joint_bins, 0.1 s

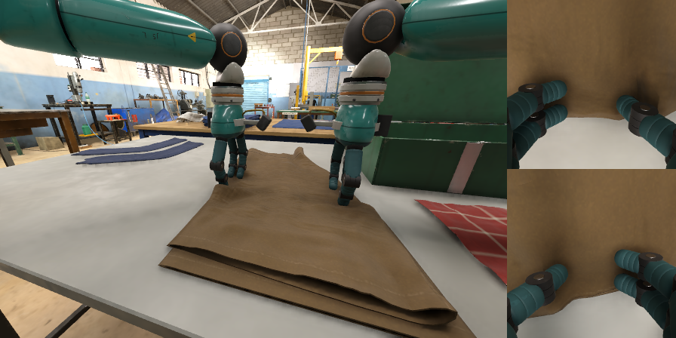R joints 92 62 -62 112 81 -90 88, 480 -159 22, 2 0 -100, 95 -31 1, 39, tips 0 -29 145, 12 27 146, -12 27 146. L joints 106 41 -74 86 -96 88 -130, 548 51 21, 1 2 -100, -95 30 0, 42, tips 0 30 146, 12 -29 147, -12 -28 147. Torso joints 367. Base. Head 0 20. Camera 186 0 170, 94 0 -34, 0 -100 0

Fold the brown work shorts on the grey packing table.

128 128 128 128 128 128 128 94 128 127 128 128 129 128 128 129 128 128 128 128 128 128 128 128 106 128 129 128 128 127 128 128 127 128 128 128 128 128 128 128
